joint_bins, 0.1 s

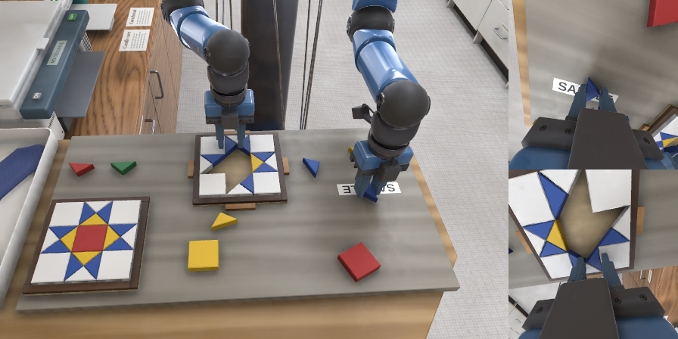R joints -23 -5 115 0 -111 19, 373 -93 53, 0 0 -100, 7 -100 0, 32. L joints -4 9 97 0 -106 14, 486 189 40, -1 0 -100, 19 -98 0, 26. Torso joints 759. Base. Camera 957 -54 669, -63 2 -77, 0 100 2

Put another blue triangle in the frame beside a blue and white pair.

129 129 130 128 125 127 86 127 129 132 128 123 129 61 128 128 128 128
